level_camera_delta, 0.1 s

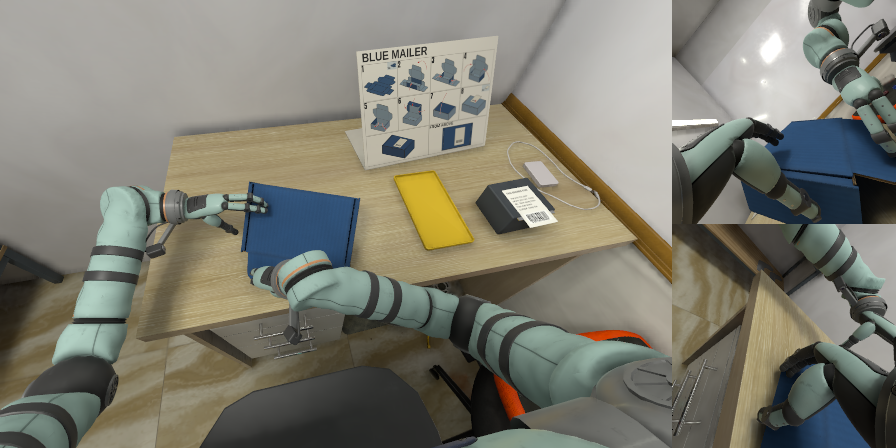R -106 542 205, 8 98 16, -92 1 39, 54, tips 13 7 104, 17 72 105, 3 74 106. L -168 462 322, 66 74 12, -73 67 -13, 81, tips 13 11 103, 17 -89 104, 3 -90 105. Base. Head -12 47. Camera 572, 3 82 57, 100 -3 0

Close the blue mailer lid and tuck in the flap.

R498487505514500494499t500500500i500500500m500500500 L500500500t500499501i501500501m499500500 B500500500
